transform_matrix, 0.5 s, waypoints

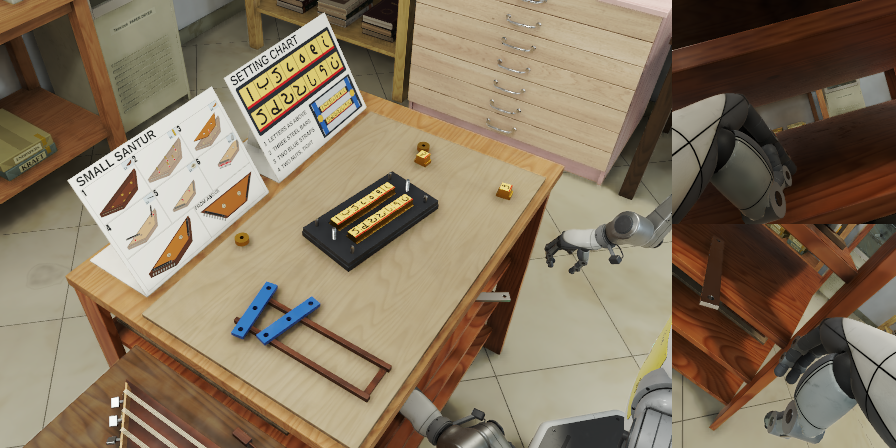R 393 -430 506, 9 1 -100, 99 8 9, 41, tips 14 23 134, 26 79 135, 7 80 135, -11 43 71. L 570 163 492, 63 -38 -67, -75 -9 -65, 0, tips 22 -48 87, 19 -51 134, 7 -47 81, -11 -43 72. Base. Camera 222 919 1843, 41 -59 -70, -82 -57 0
right matrix: -0.081 0.993 0.086 0.393 0.997 0.081 0.012 -0.430 0.005 0.086 -0.996 0.506; gripper: 0.041; thumb: 0.014 0.023 0.134; index: 0.026 0.079 0.135; middle: 0.007 0.080 0.135; ring: -0.011 0.043 0.071
left matrix: -0.191 -0.751 0.631 0.570 -0.919 -0.088 -0.384 0.163 0.344 -0.654 -0.674 0.492; gripper: 0.000; thumb: 0.022 -0.048 0.087; index: 0.019 -0.051 0.134; middle: 0.007 -0.047 0.081; ring: -0.011 -0.043 0.072
base: 0.000 0.000 0.000

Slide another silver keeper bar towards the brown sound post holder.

right matrix: -0.081 0.993 0.086 0.393 0.997 0.081 0.011 -0.429 0.004 0.087 -0.996 0.506; middle: 0.007 0.079 0.135
left matrix: -0.156 -0.752 0.641 0.654 -0.926 -0.114 -0.359 0.197 0.343 -0.649 -0.679 0.489
